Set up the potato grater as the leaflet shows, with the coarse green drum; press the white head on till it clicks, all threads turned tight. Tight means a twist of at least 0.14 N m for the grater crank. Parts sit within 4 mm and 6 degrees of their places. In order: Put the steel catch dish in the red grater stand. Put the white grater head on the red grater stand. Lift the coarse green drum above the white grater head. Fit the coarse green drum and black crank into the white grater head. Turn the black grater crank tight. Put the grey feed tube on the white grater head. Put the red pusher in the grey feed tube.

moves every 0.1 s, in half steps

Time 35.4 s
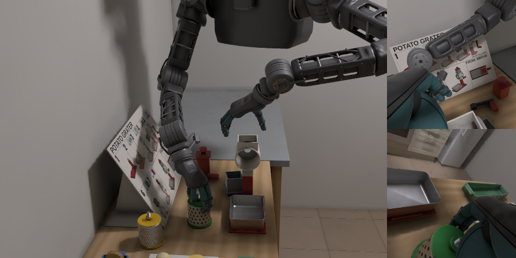C522 R496671524500600500553500415065t515508624i524588626m506587625r490540566e474603630 L532619546510593534599495484096t515508624i521398625m504398625r488397621e639557520

Rt500508500i500498500m500496500r500500499
Rt501518499i499495500m500492499r500500497
Rt501525497i499491500m500489498
Rm500489498r500500497
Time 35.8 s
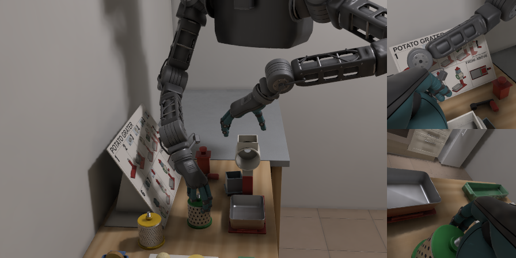C522 R496671524500600500553500415062t515510624i524587626m506587625r490540563e474603630 L532619546510593534599495484096t515508624i521398625m504398625r488397621e639557520

Rt501523497i499489500m500488498r500500497 L498498499503498503500
L497496497512494505500
R501496498r500500497 L496492492525488510500
R501486498 L495488488538480516500
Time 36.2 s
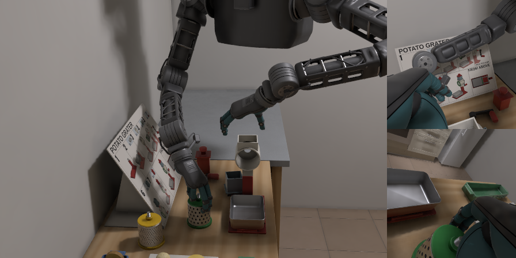C522 R496670524500600500553500415061t515510624i524587626m506586625r490540560e474603630 L531617545502588547599503490096t515508624i521398625m504398625r488397621e641556521

R501466498497504497500r500501497 L495488481549474520500
R502444501494508495500 L498492475556472520500
R505426507491518490500 L497498469557472522500
R508410509483532483500r500501498e487516557 L498502465560474521500
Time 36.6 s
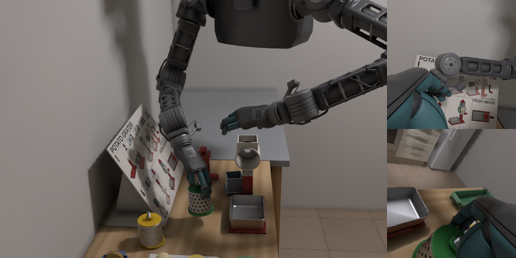C522 R497657524505600494544492410061t515510624i524587626m506586625r490541558e472605635 L530615540478562576597517515096t515508624i521398625m504398625r488397621e645559525

R513406513478540476500e491520568 L498506462561476520500e500556526
R516406518477544471500e512526570 L498508462561476520500e496576539
R522410524478544466500e541532570 L501512462561478520500e492590550
R521414528480544465500e545526568 L502514460563478518500e483594558
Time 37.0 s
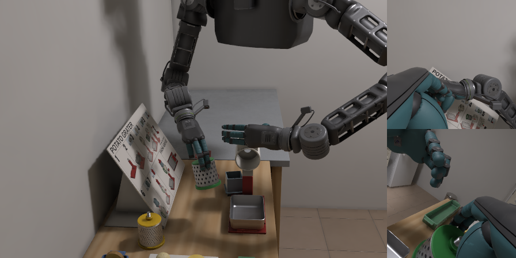C522 R501637527522594473509471405061t515510624i524587626m506586625r490542556e475610650 L529615532458518589590519539096t515508624i521398625m504398625r488397621e644574533

R520420529481544463500e543520564 L498516462563480518500e473596566
R518426531482542462500e541514560 L495516465563484518500e464594571
R521432531485540459500e546512557 L496516471563486518500e456588575
R522436534486538457500e543508551 L494514476560486519500e453578578
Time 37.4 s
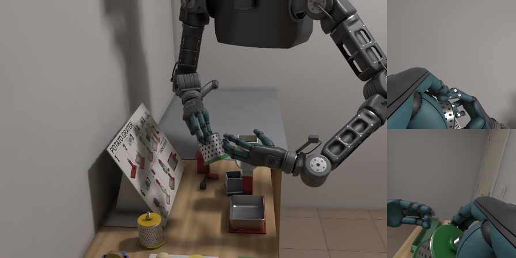C522 R505622533535583456475463411061t515510624i524587626m506586625r490542556e484614663 L528616525449476582583509555096t515508624i521398625m504398625r488397621e637594547

R520440532489536454500e537506549 L494512485550490515500e458562569
R520446532488534451500e535502545 L495508491534494510500e468542551
R519450527490532450500e535500539 L495502493519496505500e479524535
R518454525493528452500e537500534 L497502497509498502500e488514521
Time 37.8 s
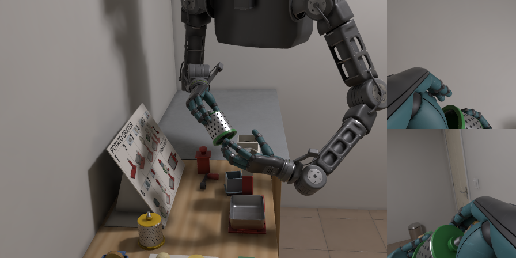C522 R510608540548561438438474426061t515510624i524587626m506586625r490542556e492614673 L527617522447450569579500561096t515508624i521398625m504398625r488397621e630604559

R512464520495522459500e529500524
R508476512496514471500e510498516
R505486507498508483500e494498508 L500498500
R502494501498504493500e486498501
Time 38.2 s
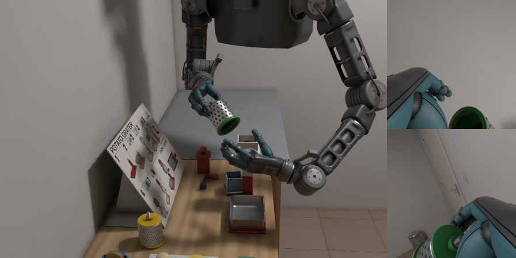C522 R512603542553551432428485433061t515510624i524587626m506586625r490542556e496614677 L527617522447450569579500561096t515508624i521398625m504398625r488397621e629604560

R500498500
R500500500
hold
hold
L492492506503502503500t500496501i500499500m500501500r500502500e490510515
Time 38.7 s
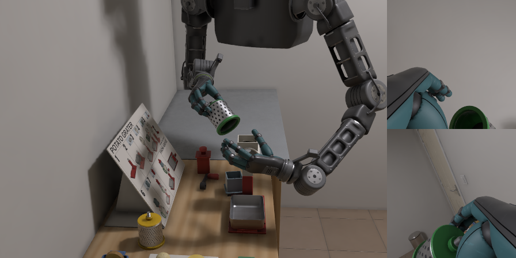C522 R512603542553550431427485433061t515510624i524587626m506586625r490542556e494614677 L527617522447450569579500561096t515508624i521398625m504398625r488397621e629604560

L482484516503502505500t500488502i500503501m500503500e484518528
L473478529t500496501i500501500m500501500e485518537
L473474532502500501500t500491502i500504501m500503501e491514539
L481478526t500505499i500500499m500501500e492510532
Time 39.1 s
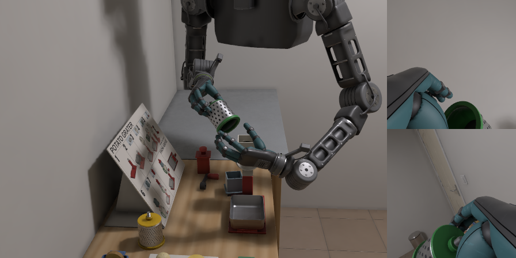C522 R512603542553550431427485433061t515510624i524587626m506586625r490542556e494614677 L522613527449448568580501560085t515501626i521403627m504399625r488399621e626608567

L489488517e495508522
L494494508e497504510
Li500498499
Li500497498
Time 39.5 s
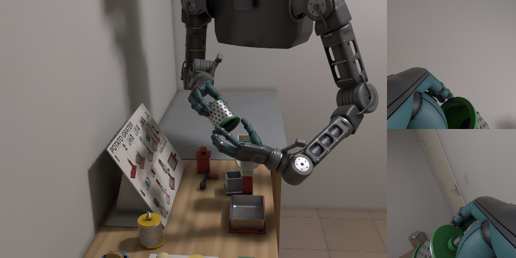C522 R512603542553550431427485433061t515510624i524587626m506586625r490542556e494614677 L521611529449448568580501560088t515506624i521405627m504401625r488399621e625609570

Lt500501500i500496498
Lt500495500i500489497m500505500r500506500
Li500491497
Rt503523497r500501500 Lm500505500r500506500
Lt500496500m500505500r499506500
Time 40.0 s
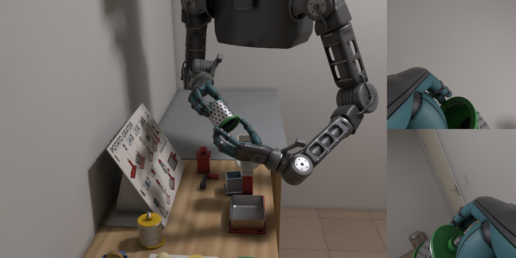C522 R512603542553550431427485433061t515510624i524587626m506586625r490543556e494614677 L521611529449448568580501560083t515500625i521399626m504405625r488406621e625609570

Lt500496500m500501500r499506500
Lt500496500r500505500
Lt500496500r500506500
Lt500496500r500506500
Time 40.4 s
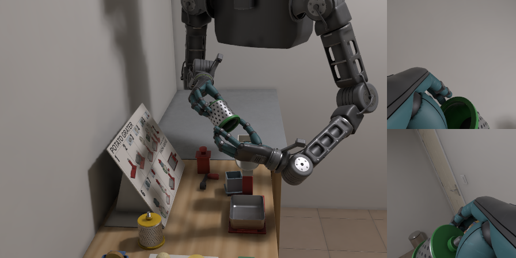C522 R512603542553550431427485433061t516510624i524587626m506586625r490543556e494614677 L521611529449448568580501560078t515496625i521400626m504405625r487413621e625609570

Lt500496500r500505500
Lt499500500i500496499r500500501
Lt500487500i500504501m500505500r500491500
Rt500523497 Lt501473498i500512503m500509500
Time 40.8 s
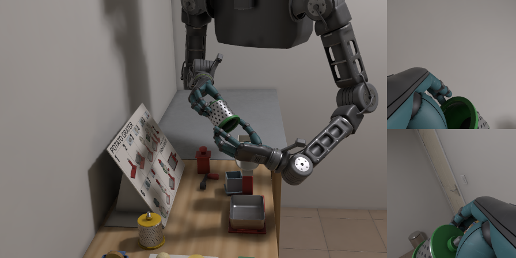C522 R512603542552550431427485433061t516510624i524587626m506586625r490543556e494614677 L521611529449448568580501560075t515493625i521401626m504405625r487410622e625609570

Lt502463494i500520503m500513499
Lt502467494m500514499r500499500
Lt502466493i499517502m500517499r501506500
hold
Lr500505500
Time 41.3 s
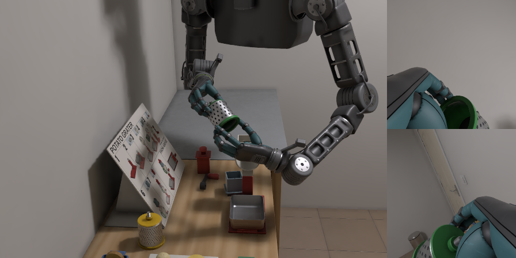C522 R512603542552550431427485434061t516510624i523587626m506586625r490543556e495614677 L521611529449448568580501560071t515490625i521404627m504405625r488411621e625609570

Lt501474496i500512501m500513499r500499500
Lt500491500i500504501m500504500
Lt500501500i500499500m500499500r500497500
Lt500503500i500497499m500496500r500496500
Lt500504500i500497499m500494500r500494500
Lt500514499i500493498m500493500r500493500
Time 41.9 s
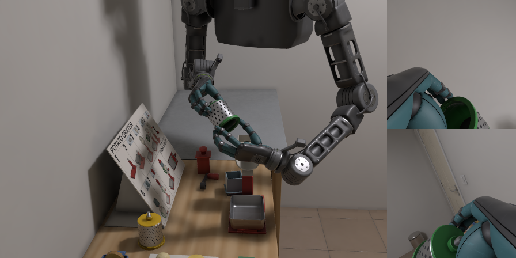C522 R512603542552550431427485433061t515510624i523587626m506586625r490543556e495614677 L521611529449448568580501560077t515495625i521404627m504401625r488406622e625609570

Lt501514499i500490497m500499500
Lt500508499m500503500
Lt500501500i500496499
Lt500497500i500501500
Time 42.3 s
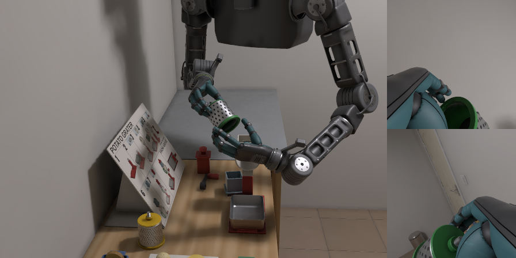C522 R512603542553550431427485433061t515510624i523587626m506586625r490543556e494614677 L521611529449448568580501560093t515506624i521395624m504401625r488402622e625609570

Li500505501
Li500507501
hold
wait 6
L503502497
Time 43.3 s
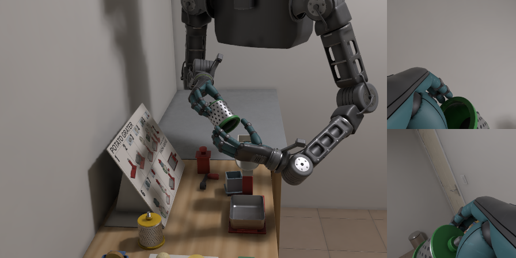C522 R512603542553550431427485433061t515510624i523587626m506586625r490543556e494614677 L521611529449448568580501560087t515504624i521403626m504402625r488402622e625609570

L504502495e492504506
L501502496e491504508
hold
hold
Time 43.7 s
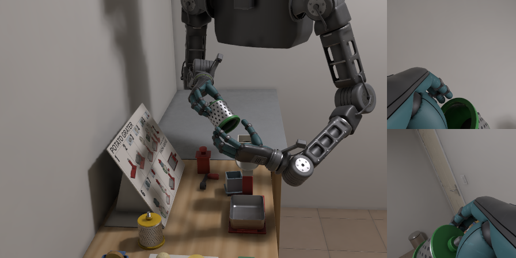C522 R512603542553550431427485433061t515510624i523587626m506586625r490543556e494614677 L521611529449448568580501560087t515504624i521403626m504402625r488402622e624609571

hold
Lt500493501i500504500m500505500r500505500
hold
Li500504500m500505500r500505500
Lt500496500i500504500m500505500r500505500
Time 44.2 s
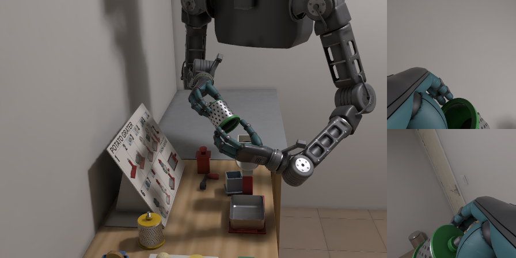C522 R512603542553550431427485433061t515510624i523587626m506586625r490543556e494614677 L521611529449448568580501560077t515498625i521406626m504406625r488406622e624609571

Li500501500m500505500r500505500
Lt500497500i500499500m500499500r500505500
Lt500495500i500503500m500502500
Lt500481500i500512501m500506500
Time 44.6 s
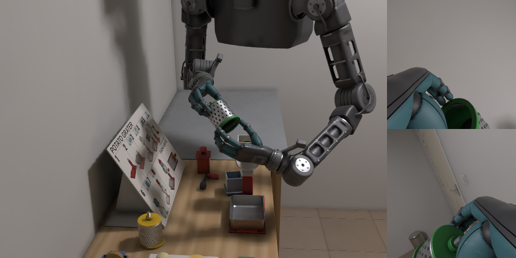C522 R512603542553550431427485433061t515510624i523587626m506586625r490543556e494614677 L521611529449448568580501560074t515496625i521407626m504407625r488412622e624609571

Lt501468497i500520500m500512499
Lt502465495i499521500m500513499
Li499520499r500502500
Lt502473494i499517498m501511499r500504500
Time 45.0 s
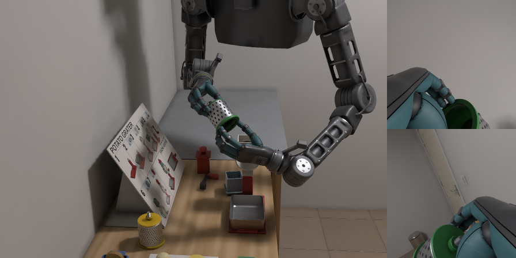C522 R511602542552550431427485433061t515510624i523587626m506586625r490543556e494614677 L521612528449448568580501560058t515485625i521414626m503411625r488413622e624609571

Lt502472493i499518498
Lt502471493m501512499
hold
Lt502475495i499516499m500510499r500499500
Lt501492500i499505501m500503500r500493500
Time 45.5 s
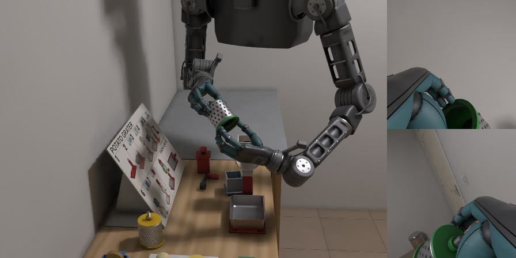C522 R512602542553550431427484433061t514510624i524587626m506586625r490543556e494614677 L521612528449448568580501560058t515485625i522414626m504411625r488416622e624609571

Lt500512500i499493500m500494500r500488500
Lt500519499i499488499m500491500r500487500
Lt500522499i500486499
Lt500517498i500490498
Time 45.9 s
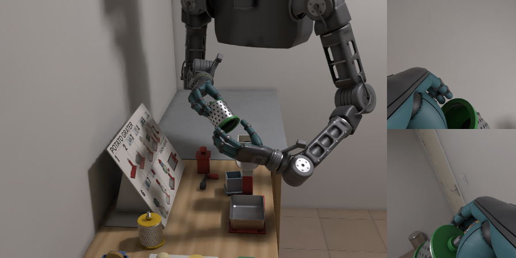C522 R512603542553550431427485433061t514510624i524587626m506586625r490543556e494614677 L521611529449448568580501560087t515504624i521401626m504403626r488402622e624609571

Lt500505500i500498500
Lt500498500i500502500
hold
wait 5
L499498504
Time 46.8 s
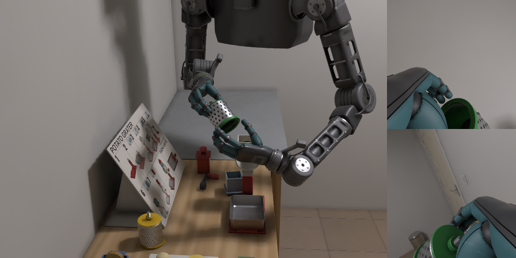C522 R512603542553550431427485433061t514510624i524587626m506586625r490543556e494614677 L521612529449448568580501560087t515504624i521402625m504402625r488402622e624609571

L495492509e495504512
L492492509e493506515
hold
hold
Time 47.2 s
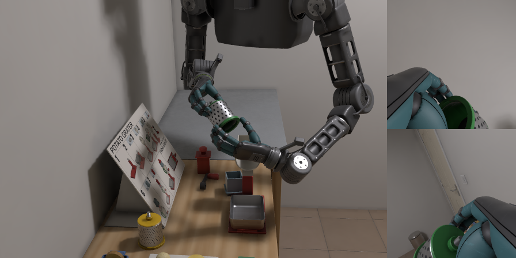C522 R512603542553550431427485433061t514510624i524587626m506586625r490543556e494614677 L520610530449447568580501560087t515504624i521402625m504402625r488402622e623610573

hold
Lt500494500i500505500m500505500r500505500
hold
Lt500495500i500505500r500505500
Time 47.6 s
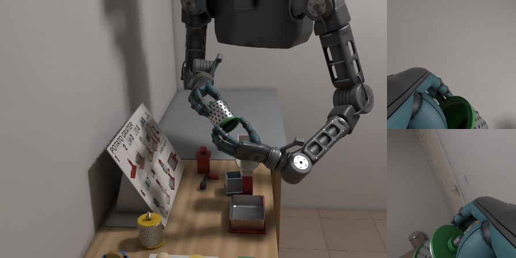C522 R512603542553550431427485433061t514510624i524587626m506586625r490543556e494614677 L520610530449448568580501560079t515500624i521406625m504405625r488405622e623610573

Lt500495500i500499500m501500500r500505500
Rt503523497m500488499 Lt500495500i500499500m500499500r500505500
Lt500495500r500505500
Lt500495500r500505500
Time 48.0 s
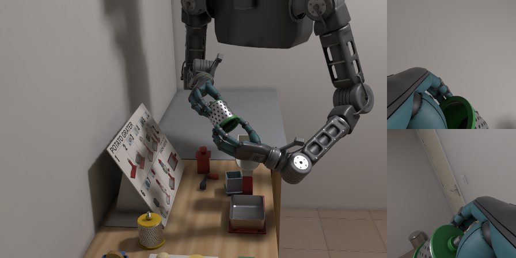C522 R512603542553550431427485433061t515510624i524587626m506586625r490543556e494614677 L520610530449448568580501560075t515495624i521405625m504405625r488411622e623610573

Lt500493501i500504501m500502500r499500500
Lt501479499i500512501m500507500r500501500
Lt501466495i500520500m500511499r500502500
Lt502464493i499521500m500511499r501504500
Lt501464493i499522499m501512499r501506500
Lr501506500
Lt501464493
hold
Rt500511499i500495500m500494499
Rt500499500i500499500m500499500
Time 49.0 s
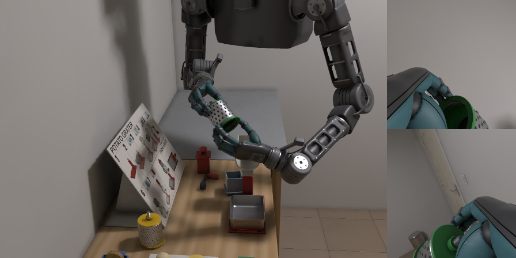C522 R512603542553550431427485433063t515509624i524588626m506587626r490543556e494614677 L520610530449448568580501560070t516492625i521408625m504407625r487413622e624610573

Rt500498500i500502500m500502500
Rt500496500i500504500m500504500
Rt500489500i500511500m500510500r500499502
Rt500479498i500516498m500519499r500499505
Rt500483498i500513498m500515499r500499505
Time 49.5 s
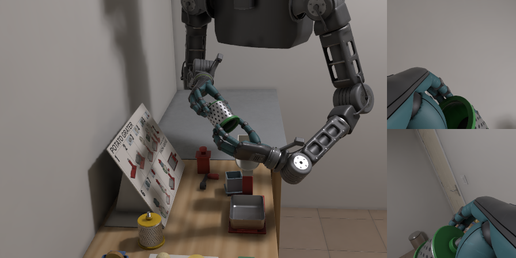C522 R512603542553550431427485433079t515502625i524596626m506594626r490542557e494614677 L520610530449448568580501560070t515492625i521408625m504407625r487413622e623610573

Rt500491499m500509500r500499506
Rt500497500i500502500r500499505
Rr500499504
hold
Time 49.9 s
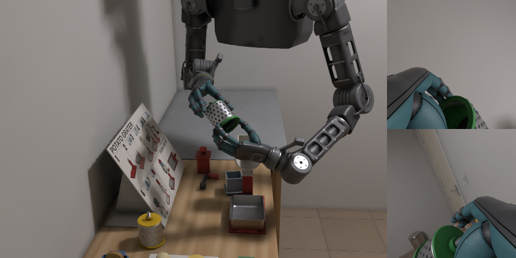C522 R512603542553550431427485433096t515488623i524606624m506607626r490541565e494614677 L520610530449448568580501560070t515492625i521408625m504407625r487413622e624610573

hold
R495496506t500516501i500488501m500488499
R489488517
R475474534t500514501i500487500m500489500
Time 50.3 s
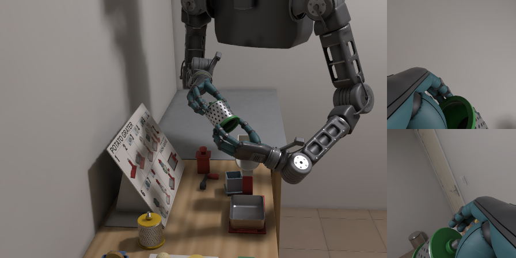C522 R510601544553550431427485433078t515502624i524594625m506596625r490541566e493613678 L520610530449448568580501560070t515492625i521408625m504407625r487413622e624610573

R463464547t500512500i500489500m501487500e458486538
R467466546t500507500i500488500m501487500 L508496494
R475474534t500506500i500490500m500488500 L520496485e501502506
R490486515t500504500i500495500m500495500 L542508468e497502503
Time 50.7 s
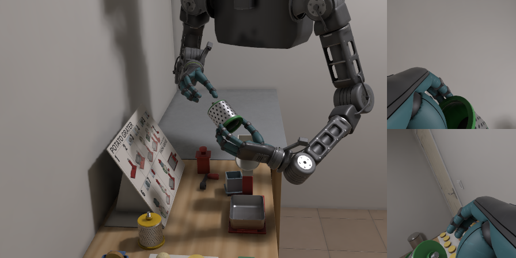C522 R504594553552550431427485433056t515510624i524581625m506582625r490541566e486611686 L523610528449448568580501560070t515492625i521408625m504407625r487413622e624610573

R496496505t500504500i500497500m500496500 L557522456e491502498
Rt500501500i500499500m500499500 L568538447e486502488
Rt500507499i500495499m500495499r500500499 L565548447
Rt500503500i500498500m500498500r500500501 L549540460
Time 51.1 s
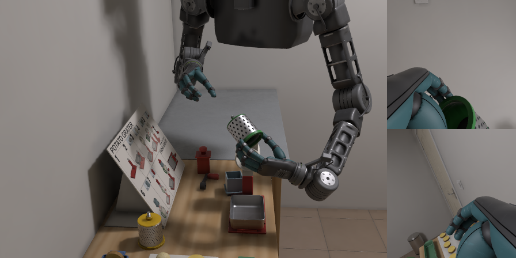C522 R504594553553550431427485433047t515516624i524577625m506578625r490541565e485610686 L537619517449448568580500560070t515492625i521408625m504407625r487413622e622610571

Rt500511499i500495500m500494499r500500498 L532524474
Rt500498501i500502501m500502501r500500501 L516512490
Rt500496500i500503500 L505504497
hold
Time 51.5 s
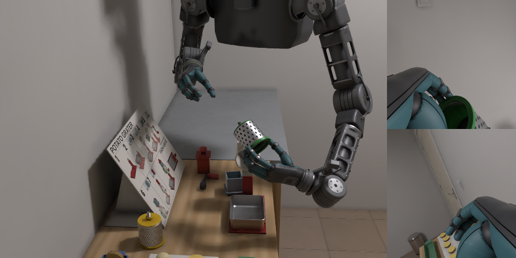C522 R504594553553550431427485433048t515516624i524579625m506579625r490540566e485610686 L540621515449448568580501560070t515492625i521408625m504407625r487413622e621610568

hold
hold
R500492500e498492499 L499490502e501492498
R500478500e498478499 L500476500e501478498
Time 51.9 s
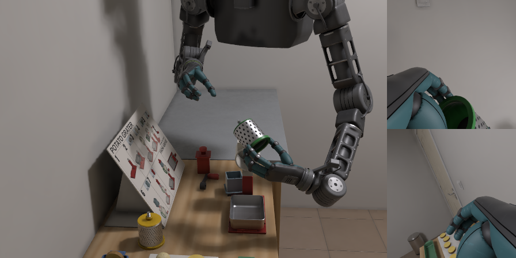C522 R504593553553550431427485433050t515514624i524580625m506579626r490541566e485610686 L540620515449448568580501560070t515492625i521408625m504407625r487413622e622609568

R500462500e498464499 L500462500e500464500
R500452500e500458497 L500452500e502458501
R500446500e499458494 L500446500e503456503
R500452500e500458497 L500452500e502458501
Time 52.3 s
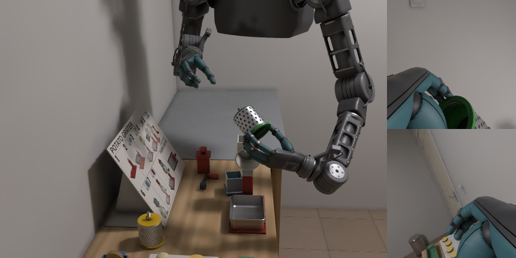C522 R504582553553550431427485433050t515514624i524580625m506579626r490541566e485602685 L540609515449448569580501560070t515492625i521408625m504407625r487413622e622601569

R500456500e498458499 L500458500e500458500
R500462500e500458500 L499462502e498458499
R500458500e500458500 L500458500e498458499
R500458500e500458500 L500456500e498458499
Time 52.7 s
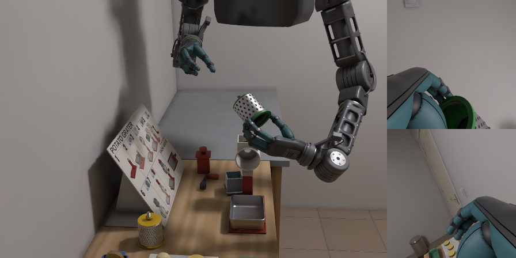C522 R504573553553550431427485433050t515514624i524580625m506579626r490541566e485593685 L540600515449448568580501560070t515492625i521408625m504407625r487413622e622592569

R500458500e500458500 L500458500e498458499
R500466500e502458504 L500466500e495460496
R500480500e502464507 L500480500e493468496
hold
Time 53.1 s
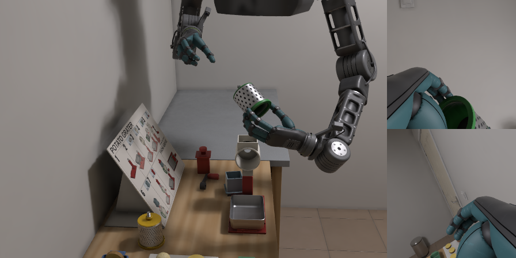C522 R504567553553550431427485433050t515514624i524580625m506579626r490541566e485584686 L540594515449448568580501560070t515492625i521408625m504407625r487413622e622583568

hold
L500498500t500463493i498521500r502504500
hold
hold
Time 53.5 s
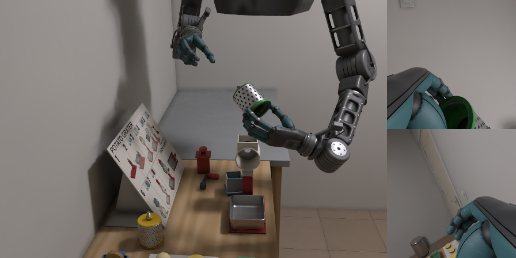C522 R504568553553550431427485433050t515514624i524580625m506579626r490541566e485584686 L540594515449448568580501560070t514492625i521408626m504406625r488412622e621583568

Lt502464493m500512500r501506500 B501500497
B504502486
B508505471
B512508455
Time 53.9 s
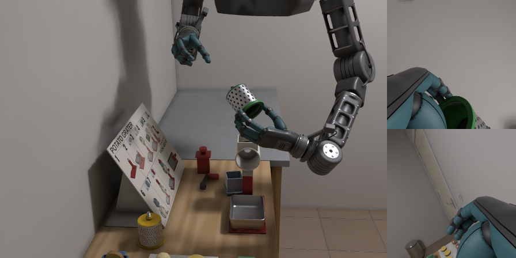C522 R499568554548550428423485438050t515514624i524580625m506579626r490541566e487584687 L533594513453448571583501555070t514492625i521408626m503406626r488412622e618583564

B515511443
B518513435
B519514430
B517515430
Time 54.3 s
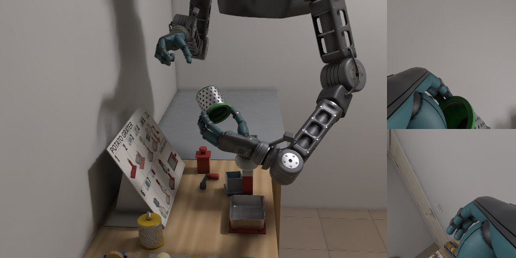C522 R483567557533550420412485454050t515514624i524580625m506579626r490541566e498584690 L508594511468448579593501538070t514492625i521408626m503406626r488412622e603583544

B515515435
B513513443
B509511455
B505508469
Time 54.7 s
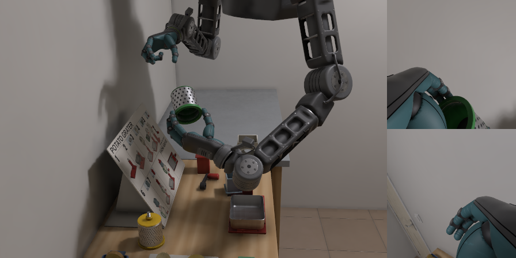C522 R473567562520550416406485468050t515514624i524580625m506579626r490541566e509584691 L491594512481448583597501522070t514492625i521408626m503406626r488412622e588583529

B503503486
hold
hold
hold
